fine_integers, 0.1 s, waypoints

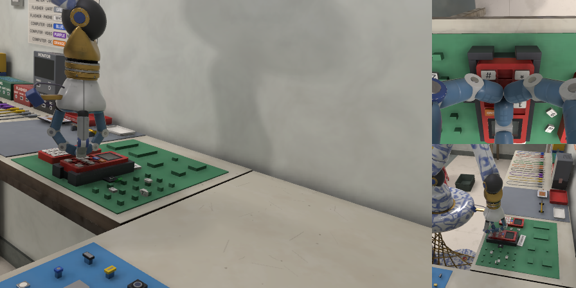R 375 -150 898, 0 -1 -100, 58 82 -1, 3, tips 0 -10 131, 8 4 131, -8 4 131. Base. Camera -83 -678 1122, 86 45 -24, 49 -86 13
37451,-14950,89799,-9492,-29940,110,261,0,-981,13101,781,441,13132,-802,436,13093,0,0,0

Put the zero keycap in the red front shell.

41605,-22139,89982,-9622,-29916,152,1811,0,-1631,13321,1512,888,13243,-1502,836,13293,15,-20,0
